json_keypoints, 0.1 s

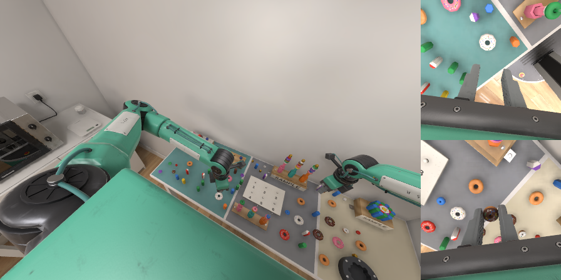R 606 -288 154, 1 0 -100, 74 -68 0, 22. L 383 137 164, 1 -1 -100, -79 -61 0, 33. Base. Camera 124 39 790, 58 33 -75, 49 -87 0
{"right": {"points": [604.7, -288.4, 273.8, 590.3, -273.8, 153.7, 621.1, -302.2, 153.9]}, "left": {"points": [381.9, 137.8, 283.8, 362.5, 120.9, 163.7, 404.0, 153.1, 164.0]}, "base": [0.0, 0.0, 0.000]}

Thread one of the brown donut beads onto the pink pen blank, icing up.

{"right": {"points": [570.2, -242.6, 303.9, 558.3, -230.9, 183.9, 582.6, -253.3, 183.9]}, "left": {"points": [384.2, 202.6, 277.2, 366.1, 184.2, 157.1, 404.9, 219.6, 157.3]}, "base": [0.0, -0.1, 0.000]}
